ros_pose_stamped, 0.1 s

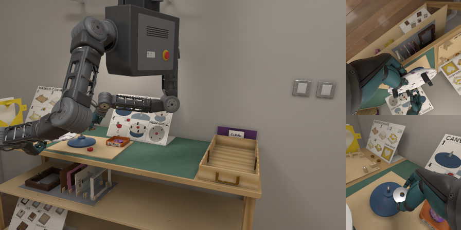R 375 1 119, 30 28 -91, 66 -75 -1, 30, tips 15 16 124, 14 77 125, 6 45 63, -10 43 56. L 344 295 128, 33 -93 15, -6 14 99, 0, tips 16 -39 124, 25 -53 126, 8 -54 125, -10 -43 55. Base. Camera -767 862 533, 55 -81 -23, -82 -57 5
right_pose: {position: {x: 0.3751, y: 0.0011, z: 0.1195}, orientation: {x: -0.915, y: -0.343, z: -0.197, w: 0.080}}
right_gripper: {position: 0.0299}
right_thumb: {thumb_x: 0.0148, thumb_y: 0.0157, thumb_z: 0.1244}
right_index: {index_x: 0.0144, index_y: 0.0767, index_z: 0.1252}
right_middle: {middle_x: 0.0060, middle_y: 0.0446, middle_z: 0.0627}
right_ring: {ring_x: -0.0100, ring_y: 0.0433, ring_z: 0.0556}
left_pose: {position: {x: 0.3436, y: 0.2953, z: 0.1276}, orientation: {x: 0.643, y: 0.108, z: 0.131, w: 0.747}}
left_gripper: {position: 0.0000}
left_thumb: {thumb_x: 0.0161, thumb_y: -0.0390, thumb_z: 0.1243}
left_index: {index_x: 0.0249, index_y: -0.0531, index_z: 0.1257}
left_middle: {middle_x: 0.0075, middle_y: -0.0543, middle_z: 0.1247}
left_ring: {ring_x: -0.0101, ring_y: -0.0433, ring_z: 0.0553}
base: {forward: 0.0000, left: 0.0000, turn_left: 0.000}

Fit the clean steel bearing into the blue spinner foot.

right_pose: {position: {x: 0.4040, y: -0.0029, z: 0.1185}, orientation: {x: -0.915, y: -0.343, z: -0.198, w: 0.080}}
right_gripper: {position: 0.0147}
right_thumb: {thumb_x: 0.0177, thumb_y: 0.0446, thumb_z: 0.1173}
right_index: {index_x: 0.0183, index_y: 0.0473, index_z: 0.1174}
right_middle: {middle_x: 0.0060, middle_y: 0.0447, middle_z: 0.0627}
right_ring: {ring_x: -0.0100, ring_y: 0.0435, ring_z: 0.0556}
left_pose: {position: {x: 0.3436, y: 0.2953, z: 0.1282}, orientation: {x: 0.641, y: 0.108, z: 0.131, w: 0.748}}
left_thumb: {thumb_x: 0.0242, thumb_y: -0.0820, thumb_z: 0.0972}
left_index: {index_x: 0.0180, index_y: -0.0304, index_z: 0.1137}
left_middle: {middle_x: 0.0042, middle_y: -0.0359, middle_z: 0.1143}
